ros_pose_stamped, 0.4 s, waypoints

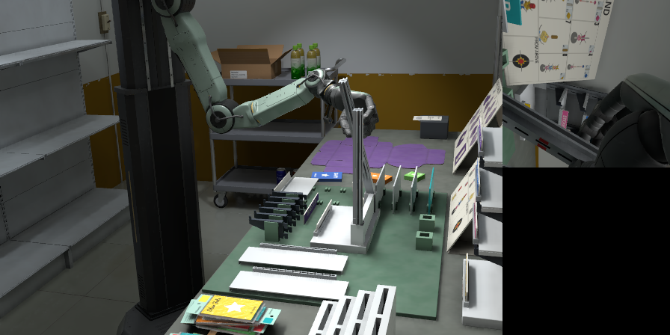R 707 194 269, 61 -67 -41, 77 62 13, 16, tips 20 37 148, 27 73 150, 5 72 150, -16 71 145. Base. Camera 1916 -996 705, -79 54 -30, 58 81 -5
pose: {position: {x: 0.7070, y: 0.1938, z: 0.2693}, orientation: {x: 0.394, y: 0.743, z: -0.183, w: 0.509}}
gripper: {position: 0.0164}
thumb: {thumb_x: 0.0198, thumb_y: 0.0366, thumb_z: 0.1484}
index: {index_x: 0.0271, index_y: 0.0727, index_z: 0.1500}
middle: {middle_x: 0.0050, middle_y: 0.0716, middle_z: 0.1503}
ring: {ring_x: -0.0164, ring_y: 0.0707, ring_z: 0.1451}
base: {forward: 0.0000, left: 0.0000, turn_left: 0.000}

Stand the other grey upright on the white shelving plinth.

pose: {position: {x: 0.7121, y: 0.2328, z: 0.2670}, orientation: {x: 0.343, y: 0.729, z: -0.264, w: 0.531}}
gripper: {position: 0.0021}
thumb: {thumb_x: 0.0185, thumb_y: 0.0567, thumb_z: 0.1423}
index: {index_x: 0.0264, index_y: 0.0606, index_z: 0.1459}
middle: {middle_x: 0.0054, middle_y: 0.0658, middle_z: 0.1479}
ring: {ring_x: -0.0161, ring_y: 0.0700, ring_z: 0.1451}
base: {forward: 0.0000, left: 0.0000, turn_left: 0.001}
